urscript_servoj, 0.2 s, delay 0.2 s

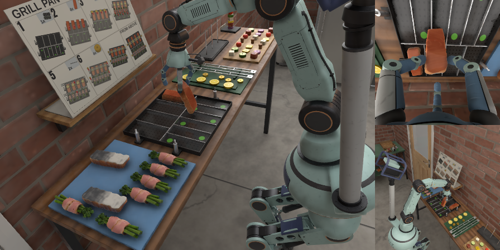R joints 15 9 91 7 67 -69, 465 -107 141, 6 4 -100, 62 78 7, 67, tips 0 -33 144, 23 17 150, -55 32 146. Torso joints 147. Base. Camera 132 789 692, 27 -74 -62, -96 -26 -10
servoj([0.2678, 0.1603, 1.5853, 0.1176, 1.1613, -1.2004])
rq_move(134)
set_thumb([0.000, -0.033, 0.144])
set_index([0.023, 0.017, 0.150])
set_middle([-0.055, 0.032, 0.146])
set_torso([0.147])
set_base([0.000, 0.000, 0.0000])

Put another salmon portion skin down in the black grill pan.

servoj([0.2975, 0.2497, 1.4935, 0.2045, 1.1491, -1.3360])
rq_move(162)
set_thumb([0.000, -0.027, 0.142])
set_index([0.017, 0.009, 0.147])
